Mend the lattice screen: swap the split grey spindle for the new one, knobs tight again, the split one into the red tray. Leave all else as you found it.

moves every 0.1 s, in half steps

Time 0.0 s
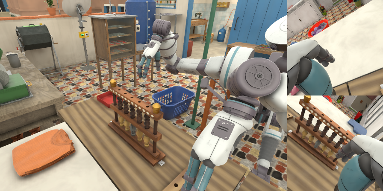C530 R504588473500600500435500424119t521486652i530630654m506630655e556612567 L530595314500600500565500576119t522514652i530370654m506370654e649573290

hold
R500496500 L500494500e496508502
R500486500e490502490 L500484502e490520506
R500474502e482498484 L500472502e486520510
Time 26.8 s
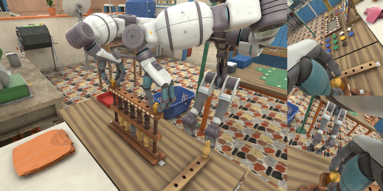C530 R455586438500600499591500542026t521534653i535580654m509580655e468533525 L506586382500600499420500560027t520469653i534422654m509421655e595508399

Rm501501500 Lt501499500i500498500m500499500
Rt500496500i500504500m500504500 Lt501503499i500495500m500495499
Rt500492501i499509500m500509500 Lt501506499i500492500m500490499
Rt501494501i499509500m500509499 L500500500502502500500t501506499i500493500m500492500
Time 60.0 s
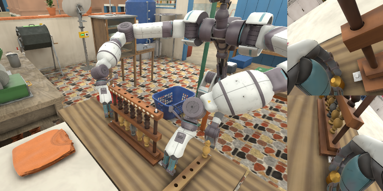C530 R439649460500600500523500403026t521533653i535579654m509580654e462552583 L523649365500600500556500583026t521467653i535421654m509421655e640539376

Ri500501500 Li500499500m500499500
R500494500t500498500i500503500m500503500 L500498500t500502500i500497500m500497500
R500484500t500494500i499509500m500508500 L500490500t500506500i499492500m500491500
R500464500t501490500i499511500m500512500 L500476500t500509500i499489500m500489499
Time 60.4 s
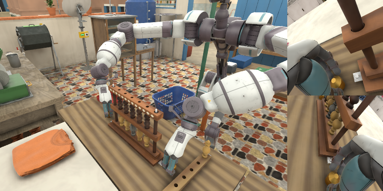C530 R439647460500600500523500403036t521529652i535585654m509585654e462552583 L523648365500600500555500583036t521471653i534415654m509414655e640538376

R500438500t501490501i499512500m500512501e500470512 L500458500t501510500i499489500m500489499e510474500
R500416500500502500500m500507501e502460516 L500440500500502500500i500492500m500493500e508460500
R500400500t500498500e502458520 L500426500t500503500e512454504
R500392502e504460520 L500416500e516452502
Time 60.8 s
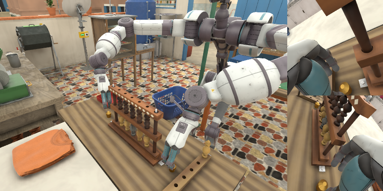C530 R439631460500600500522500402053t521521653i534594654m509594655e462544587 L523637365500600500556500583052t521479653i534406654m509406654e642531376

R500390500e504460518 L500412500e520454504
R498390500502502500500e504462514 L500410498e520454504
R500390500e504462512 L500410500e518452506
R502390496500504498500e504464510 L498410500e520456506
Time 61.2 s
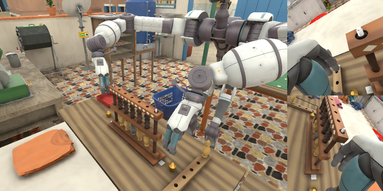C530 R440605460500600500521500402052t521522653i534595654m509594655e463536590 L523615365500600500556500583053t521479653i534405654m509406654e647521377

R506390490500508498500e504462504 L498410500502502500500e518456508
R512400482500514498500e504460496 L498410500e518458508
R523418471502522498500e502460490 L496412504500502500500e512458510
R531442459502528498500e502462482 L488416512500506500500e506462510
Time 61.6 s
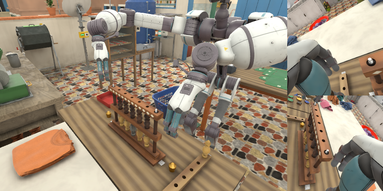C530 R443584455502600500508500400052t521522653i534595654m509594655e464528590 L522596366499600500558500582053t521479653i534405654m509406654e650512379

R537468451500534496500e501466476 L475422523502510500500e496468510
R541486447500538496500 L463434533504514502500e486472510
R541498447500538496500 L449452547504520504500
R543504447498538498500 L443470555502524504500
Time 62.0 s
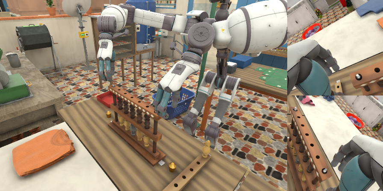C530 R452582444505600500480501402052t521522653i534595654m509594655e464520583 L514583375498600502568500574053t521479653i534405654m509406654e648506381

R543506447498540498500 L439488559504524504500e458498505
R543504445498540496500 L439500561504524504500e454502505
R543504445498538496500 L439504561504526504500e454510503
R543506449498536498500 L443506555504524504500e460510503
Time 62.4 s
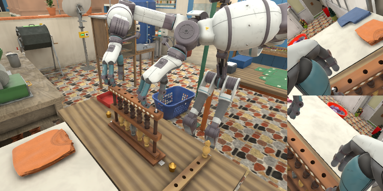C530 R461583432507600497453501412052t521522653i534595654m509594655e464514572 L501583388497600505580500560053t521479653i534405654m509406654e638507382

R537502453498534498500 L453506545504518504500e464510503
R531502465498526498500 L465506535504514502500e470508503
R521502476498518500500 L477502523502510502500
R512502488498510500500 L488502514
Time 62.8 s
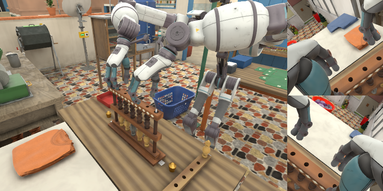C530 R467583424507600494438500422052t521522653i534595654m509594655e465511562 L494584395496600507585500552053t521479653i534405654m509406654e632508383

R504500496500504500500
hold
L500500500
hold
R500506500t500503501i500497500m500497500 L500504500t500496500i500503500m500503500
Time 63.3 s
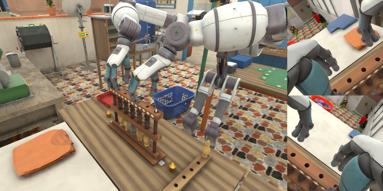C530 R467583424507600494437500422052t521522653i534595654m509594655e465510561 L494584395496600507585500552053t521479653i534405654m509406654e631508383

R500514500t500504500i500499500m500498499 L500514500500502500500i499501500m500502500
R500528500t501514498i499494499m500493498 L500528500t501486498i499506499m500506498
R498544500t500501500i500498500m500499500e498510492 L500544498t500499500i500502500m500501500
R498550500t500506499i500496500m500497500 L500548498t501494500i500504500m500504500
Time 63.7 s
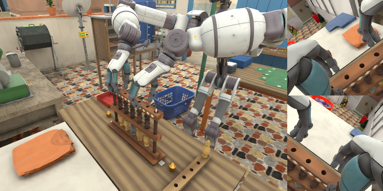C530 R467590424507600495437500422040t522529652i534590654m509590654e465512560 L494591395496600508586500551041t522471652i533410654m509410654e631511382

R500538500t499496501i500501501m500501501 L500540500t500504501i500499501m500499501
R500522502t499501501i500498501m500497501 L500520500t500499501i500502501m500503501e496504500
R500508502t500497501i500495500m500494501 L500508500t500498500i500505500m500505500
Rt500498500i500494500 Lt500496500m500505500
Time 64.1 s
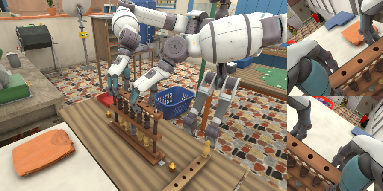C530 R467595424507600494437500422038t521528653i534587655m509585655e464515560 L494595395496600507586500551036t522470653i534413655m509414654e630513382

Ri500494500m500494500 L500500500t500496500i500506500m500505500
Rt500508499i500496499m500497499 Lt500501500i500501500m500505500
Rt502525494i499488496m500490495 Lt500497499i500503499m500501499
Rt504539487i498481494m499484492 Lt501479495i499510497m500508497
